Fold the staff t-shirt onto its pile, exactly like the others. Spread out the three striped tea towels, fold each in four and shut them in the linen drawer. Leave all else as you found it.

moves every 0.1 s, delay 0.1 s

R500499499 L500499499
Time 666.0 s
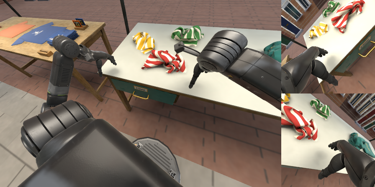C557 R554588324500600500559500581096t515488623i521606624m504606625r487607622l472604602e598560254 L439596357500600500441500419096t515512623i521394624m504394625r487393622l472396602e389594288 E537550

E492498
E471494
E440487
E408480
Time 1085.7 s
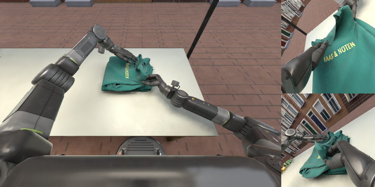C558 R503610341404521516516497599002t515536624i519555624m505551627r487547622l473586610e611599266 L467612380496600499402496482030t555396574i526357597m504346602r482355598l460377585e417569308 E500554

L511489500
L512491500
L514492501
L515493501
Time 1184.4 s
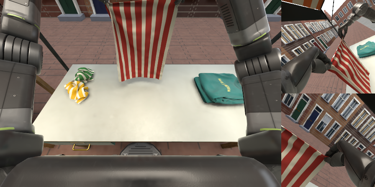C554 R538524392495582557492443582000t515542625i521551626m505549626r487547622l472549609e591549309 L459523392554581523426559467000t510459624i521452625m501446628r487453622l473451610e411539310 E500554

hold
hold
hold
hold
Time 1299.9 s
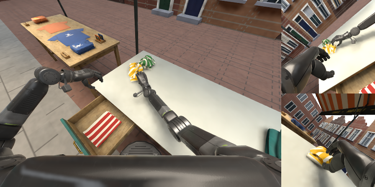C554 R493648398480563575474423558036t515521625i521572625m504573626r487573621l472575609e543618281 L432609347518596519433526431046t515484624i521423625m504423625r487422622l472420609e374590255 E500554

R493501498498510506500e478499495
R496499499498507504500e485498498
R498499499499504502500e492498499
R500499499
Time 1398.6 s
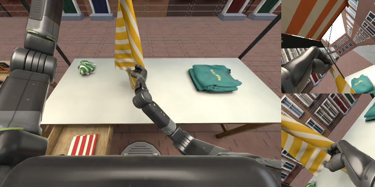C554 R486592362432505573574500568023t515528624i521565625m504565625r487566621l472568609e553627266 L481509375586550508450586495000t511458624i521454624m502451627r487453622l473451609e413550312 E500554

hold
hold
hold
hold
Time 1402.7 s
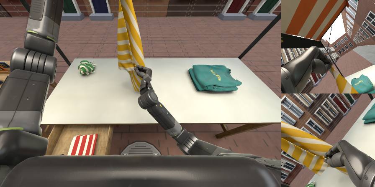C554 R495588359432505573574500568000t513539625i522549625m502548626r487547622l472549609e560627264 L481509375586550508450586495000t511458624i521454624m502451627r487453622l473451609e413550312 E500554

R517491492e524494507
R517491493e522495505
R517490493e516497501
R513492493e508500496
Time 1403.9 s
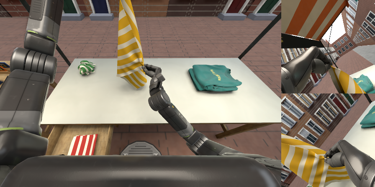C554 R504583355432505573574500568000t513539625i522549625m502548626r487547622l472549609e569626264 L481509375586550508450586495000t511458624i521454624m502451627r487453622l473451609e413550312 E500554

hold
hold
hold
hold
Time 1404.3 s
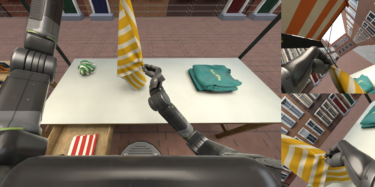C554 R504583355432505573574500568000t513539625i522549625m502548626r487547622l472549609e569626264 L481509375586550508450586495000t511458624i521454624m502451627r487453622l473451609e413550312 E500554

hold
hold
hold
hold
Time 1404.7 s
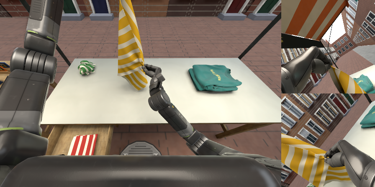C554 R504583355432505573574500568000t513539625i522549625m502548626r487547622l472549609e569626264 L481509375586550508450586495000t511458624i521454624m502451627r487453622l473451609e413550312 E500554

hold
hold
hold
hold
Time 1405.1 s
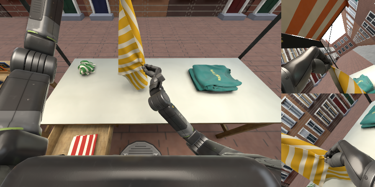C554 R504583355432505573574500568000t513539625i522549625m502548626r487547622l472549609e569626264 L481509375586550508450586495000t511458624i521454624m502451627r487453622l473451609e413550312 E500554

hold
hold
hold
hold
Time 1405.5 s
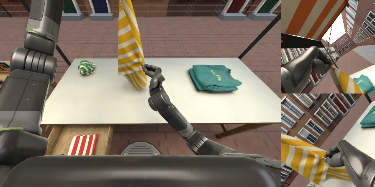C554 R504583355432505573574500568000t513539625i522549625m502548626r487547622l472549609e569626264 L481509375586550508450586495000t511458624i521454624m502451627r487453622l473451609e413550312 E500554

hold
hold
hold
hold
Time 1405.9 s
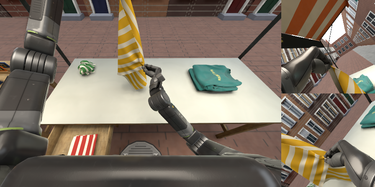C554 R504583355432505573574500568000t513539625i522549625m502548626r487547622l472549609e569626264 L481509375586550508450586495000t511458624i521454624m502451627r487453622l473451609e413550312 E500554

hold
hold
hold
hold
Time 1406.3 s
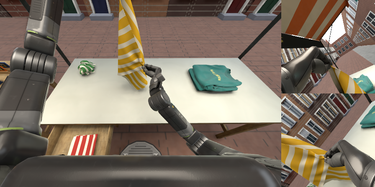C554 R504583355432505573574500568000t513540625i522549625m502548626r487547622l472549609e569626264 L481509375586550508450586495000t511458624i521454624m502451627r487453622l473451609e413550312 E500554

hold
hold
hold
hold
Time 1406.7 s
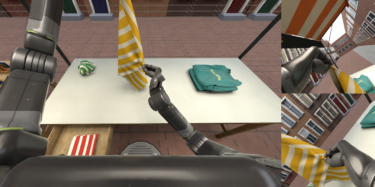C554 R504583355432505573574500568000t513540625i522549625m502548626r487547622l472549609e569626264 L481509375586550508450586495000t511458624i521454624m502451627r487453622l473451609e413550312 E500554

hold
hold
hold
hold
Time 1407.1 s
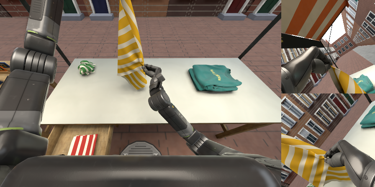C554 R504583355432505573574500568000t513540625i522549625m502548626r487547622l472549609e569626264 L481509375586550508450586495000t511458624i521454624m502451627r487453622l473451609e413550312 E500554

hold
hold
hold
hold
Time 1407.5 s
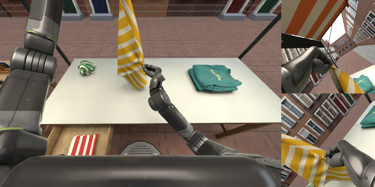C554 R504583355432505573574500568000t513540625i522549625m502548626r487547622l472549609e569626264 L481509375586550508450586495000t511458624i521454624m502451627r487453622l473451609e413550312 E500554

hold
hold
R505495503501500497500 L498499500500497500500
R509490507501499493500 L494499502500494500500
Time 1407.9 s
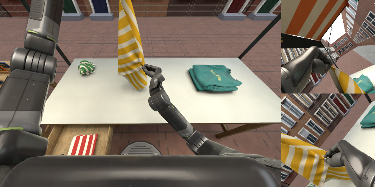C554 R505583355432506573574499568000t513540625i522549625m502548626r487547622l472549609e570626265 L481509376586550510450586494000t511458624i521454624m502451627r487453622l473451609e413551312 E500554

R513486510501499489500 L490500505500490501500
R515483512501499486500 L488501506499488501500e480503491
R515481513502499485500 L488501506499487501500
R515480513502499485500 L488501505499487501500
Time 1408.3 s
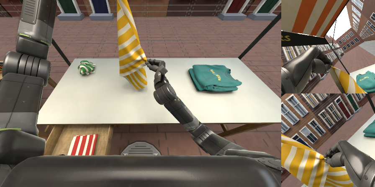C554 R509578360433516573571486569000t513540625i522549625m502548626r487547622l472549609e575622271 L476510378583551521450586486000t511458624i521454624m502452627r487453622l473451609e407552310 E500554

R515480513502499485500 L489501505499487501500
R514480514502499485500e521475523 L490502506499487501500
R514480514502499485500 L491502506498487502500
R513480514502499485500 L491503506498487502500
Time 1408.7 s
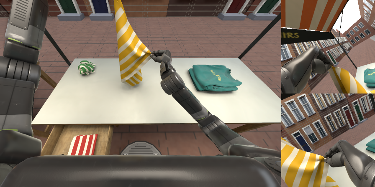C554 R516570367437529572564467569000t513540625i522549625m502548626r487547622l472549609e586610283 L471511382576554536453584474000t511457623i521454624m502452627r487453622l473451609e398553305 E500554

R513479514502499485500t506533484 L491502505499486501500
R512478513502499485500 L491503505499486501500
R511479513501499486500 L492503505499487501500
R511479514501499486500 L493503506499487502500
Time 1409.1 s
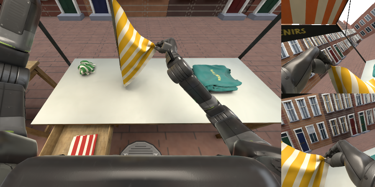C554 R520563372443539572556454569000t513540625i522549625m502548626r487547622l472549609e591602289 L467513385568556548457583465000t511457623i521454624m502452626r487453622l473451609e393552301 E500554

R511479514502499485500e513471515 L493503506499487502500
R510478514502499485500e514471513 L493503506499487501500e488485490
R510478514502499485500 L494504506499487501500
R509477514502498485500 L494504505499486502500
